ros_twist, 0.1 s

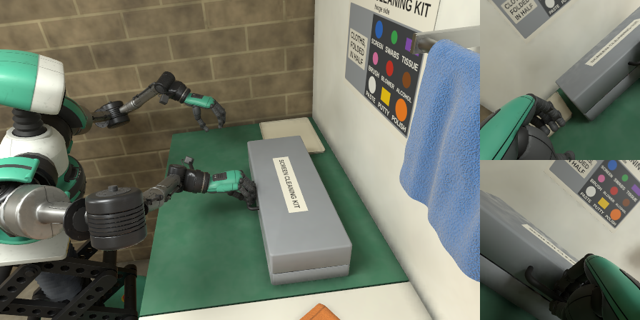R 604 -138 76, 53 -10 -84, 83 -14 54, 0, tips 15 36 124, 21 51 125, 4 51 124, -13 53 121, -27 51 109. L 574 183 160, 22 -12 -97, -90 36 -25, 37, tips 15 -21 125, 21 -73 125, 4 -73 125, -12 -73 121, -28 -76 109. Base. Camera 432 -885 707, 17 82 -55, 96 -27 -10

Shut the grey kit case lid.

right_twist: {linear: {x: 0.000, y: 0.000, z: 0.000}, angular: {x: 0.00, y: 0.00, z: 0.00}}
right_gripper: {position: 0.002}
right_thumb: {thumb_x: 0.000, thumb_y: 0.000, thumb_z: 0.000}
right_index: {index_x: 0.000, index_y: 0.000, index_z: 0.000}
right_middle: {middle_x: 0.000, middle_y: 0.011, middle_z: 0.000}
right_ring: {ring_x: -0.001, ring_y: 0.010, ring_z: 0.000}
right_little: {little_x: 0.000, little_y: 0.000, little_z: 0.000}
left_twist: {linear: {x: 0.000, y: 0.000, z: 0.000}, angular: {x: 0.00, y: 0.00, z: 0.00}}
left_gripper: {position: 0.038}
left_thumb: {thumb_x: 0.000, thumb_y: 0.000, thumb_z: 0.000}
left_index: {index_x: 0.000, index_y: 0.000, index_z: 0.000}
left_middle: {middle_x: 0.000, middle_y: 0.000, middle_z: 0.000}
left_ring: {ring_x: 0.000, ring_y: 0.000, ring_z: 0.000}
left_little: {little_x: 0.000, little_y: 0.000, little_z: 0.000}
cmd_vel: {linear: {x: 0.000, y: 0.000}, angular: {z: 0.00}}
